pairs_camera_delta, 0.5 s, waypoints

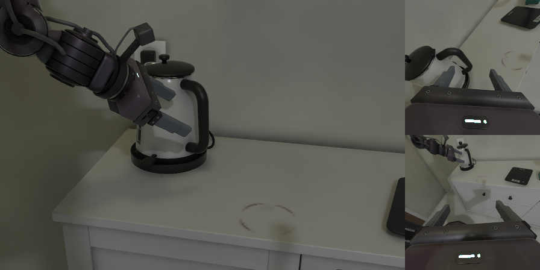R 140 88 266, -21 11 97, 98 2 21, 110. L -48 -41 796, 65 33 68, 32 69 -64, 83. Camera 447, 1 -92 -40

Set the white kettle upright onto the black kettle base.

R: position x=+0 y=+0 z=+0 | L: position x=-5 y=-2 z=-18 rotation rx=-0.1 ry=+0.0 rz=+0.1
